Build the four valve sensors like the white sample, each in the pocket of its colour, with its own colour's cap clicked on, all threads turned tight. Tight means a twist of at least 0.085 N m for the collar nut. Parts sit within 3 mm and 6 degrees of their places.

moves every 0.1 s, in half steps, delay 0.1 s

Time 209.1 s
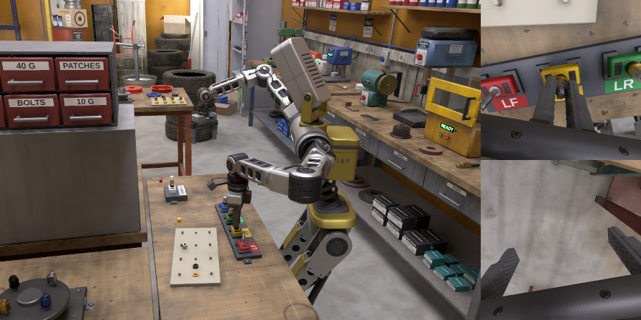C521 R462661714500600500424500435110e530585730 L500678555500600500518500598013e543615497

L500500500500608500500
L500500500502608499500e502498499
L500500500502610499500
L500500500501610502500
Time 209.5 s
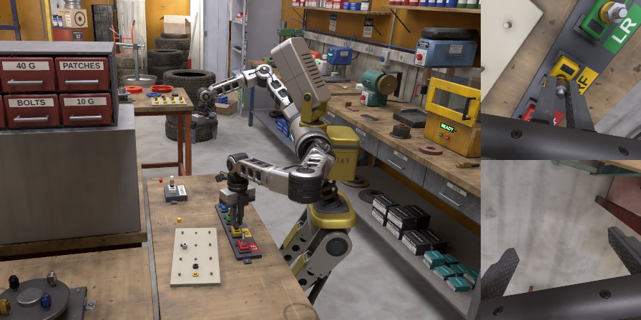C521 R462661714500600500424500435110e530585730 L501678554500600499585500553013e543615497

L500500500501610502500
L500500500500608500500e500496500
L500500500500608500500
L500500500500610500500
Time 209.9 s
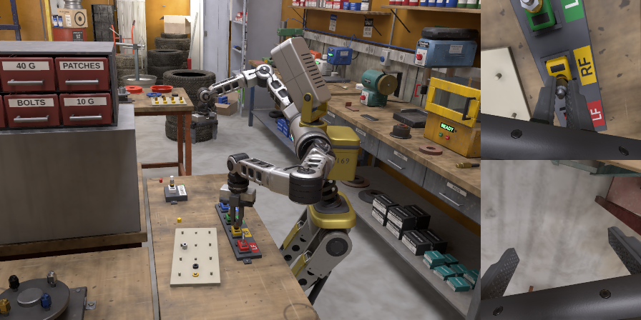C521 R462661714500600500424500435110e530585730 L501678554500600500593500463013e544615497

L500500500500610500500
L500500500500608500500
L500500500500608500500e502498499
L500500500500610500500
